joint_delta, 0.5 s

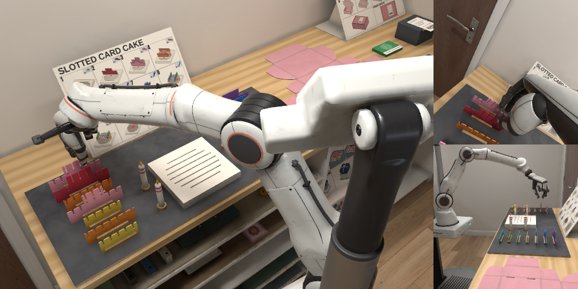R joints -31 25 82 -41 45 32, 715 341 148, 9 0 -100, 99 9 8, 16, tips 21 47 177, 33 85 178, 9 85 178, -14 57 94, -30 56 85. Torso joints 440. Base. Camera -227 401 914, 67 -34 -66, -49 -87 -4

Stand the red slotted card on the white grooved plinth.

R492526495483476540501t500500500i500500500m500500500r500500500l500500500 B500500500
